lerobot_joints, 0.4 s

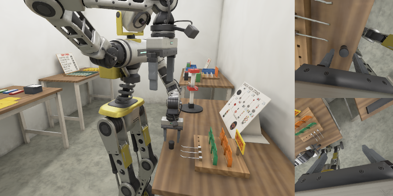R joints -11 123 24 115 123 -85 34, 348 -319 1165, 0 0 -100, 0 -100 0, 110. L joints 25 14 -71 103 29 -97 -2, 272 2 774, 0 0 -100, -97 -26 0, 58. Torso joints 472. Base. Camera 541 -782 1277, -44 84 -31, 89 46 -1
{"right_j1.pos": -11.3, "right_j2.pos": 122.8, "right_j3.pos": 24.3, "right_j4.pos": 115.4, "right_j5.pos": 123.4, "right_j6.pos": -85.2, "right_j7.pos": 34.4, "right_grip.pos": 100, "left_j1.pos": 25.2, "left_j2.pos": 14.1, "left_j3.pos": -71.4, "left_j4.pos": 103.0, "left_j5.pos": 28.8, "left_j6.pos": -97.1, "left_j7.pos": -1.8, "left_grip.pos": 52, "t1.pos": 472.2, "forward.pos": 0.0, "left.pos": 0.0, "turn_left.pos": 0.0}

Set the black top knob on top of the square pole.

{"right_j1.pos": -11.3, "right_j2.pos": 122.8, "right_j3.pos": 24.3, "right_j4.pos": 115.4, "right_j5.pos": 123.4, "right_j6.pos": -85.2, "right_j7.pos": 34.4, "right_grip.pos": 100, "left_j1.pos": 24.3, "left_j2.pos": 14.0, "left_j3.pos": -72.2, "left_j4.pos": 99.6, "left_j5.pos": 27.6, "left_j6.pos": -93.3, "left_j7.pos": -2.7, "left_grip.pos": 52, "t1.pos": 472.2, "forward.pos": -0.1, "left.pos": 0.0, "turn_left.pos": 0.0}
